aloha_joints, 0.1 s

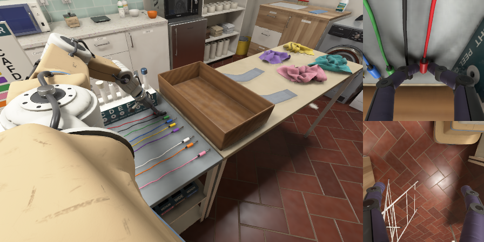R joints -29 146 23 111 -52 35 60, 365 -368 252, 0 0 -100, 0 100 0, 126, tips 0 -74 146, 0 74 147. L joints 84 86 -125 70 -22 15 -1, 335 685 15, 45 3 -89, -7 100 0, 12, tips 0 15 145, 0 -14 146. Torso joints 534. Base. Head 55 44. Camera 64 68 588, 41 59 -70, 82 -57 0
[1.459, 1.509, -2.183, 1.216, -0.377, 0.261, -0.013, 0.10, 0.000, 0.015, 0.145, 0.000, -0.014, 0.146, -0.503, 2.546, 0.396, 1.934, -0.902, 0.615, 1.043, 1.00, 0.000, -0.074, 0.146, 0.000, 0.074, 0.147, 0.534, 0.000, 0.000, 0.000, 0.961, 0.767]

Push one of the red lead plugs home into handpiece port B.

[1.515, 1.549, -2.138, 1.254, -0.478, 0.233, -0.054, 0.16, 0.000, 0.020, 0.146, 0.000, -0.019, 0.147, -0.501, 2.544, 0.395, 1.936, -0.903, 0.615, 1.043, 1.00, 0.000, -0.074, 0.146, 0.000, 0.074, 0.147, 0.534, 0.000, 0.000, 0.000, 0.959, 0.767]
